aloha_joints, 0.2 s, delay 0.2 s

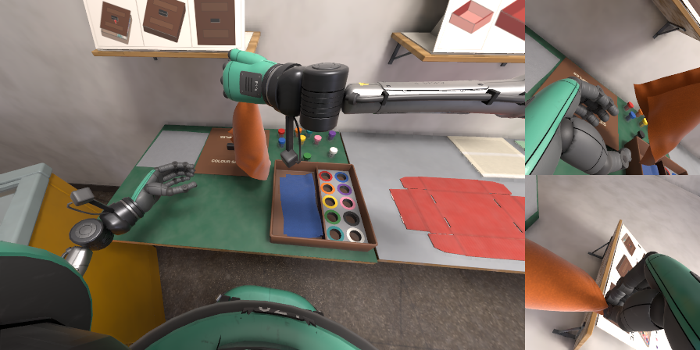R joints 106 33 -96 122 16 -41 11, 503 103 391, 95 15 -28, -13 99 10, 0, tips 11 43 124, 20 48 125, 3 52 126, -12 47 121, -28 49 110. L joints -38 19 25 131 100 -32 14, 379 249 195, 46 -87 -16, -89 -46 0, 45, tips 15 -17 124, 21 -77 126, 4 -77 126, -13 -77 122, -28 -79 110. Torso joints 273. Base. Head 8 46. Camera 119 11 561, 62 10 -78, 14 -99 -1
[-0.658, 0.325, 0.443, 2.292, 1.737, -0.566, 0.246, 0.47, 0.015, -0.017, 0.124, 0.021, -0.077, 0.126, 0.004, -0.077, 0.126, -0.013, -0.077, 0.122, -0.028, -0.079, 0.110, 1.844, 0.578, -1.683, 2.124, 0.273, -0.719, 0.198, 0.00, 0.011, 0.043, 0.124, 0.020, 0.048, 0.125, 0.003, 0.052, 0.126, -0.012, 0.047, 0.121, -0.028, 0.049, 0.110, 0.273, 0.000, 0.000, 0.000, 0.140, 0.803]

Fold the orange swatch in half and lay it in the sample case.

[-0.658, 0.326, 0.444, 2.294, 1.736, -0.566, 0.249, 0.46, 0.015, -0.018, 0.124, 0.021, -0.077, 0.126, 0.004, -0.077, 0.126, -0.013, -0.077, 0.122, -0.028, -0.079, 0.110, 1.830, 0.555, -1.716, 2.125, 0.102, -0.749, 0.193, 0.00, 0.017, 0.063, 0.117, 0.019, 0.037, 0.120, 0.004, 0.045, 0.123, -0.012, 0.047, 0.121, -0.028, 0.049, 0.110, 0.273, 0.000, 0.000, 0.000, 0.141, 0.803]
